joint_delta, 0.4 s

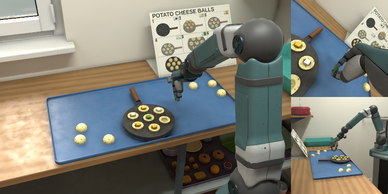R joints 42 13 118 12 1, 456 -342 87, 2 0 -100, 73 -68 1, 3, tips 15 33 124, 16 58 125, 6 44 65. Torso joints 489. Base. Camera -2 562 775, 46 -68 -57, -83 -56 1

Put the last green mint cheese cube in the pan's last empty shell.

R421438608464469497t501506498i501494498m500500500 B500500500
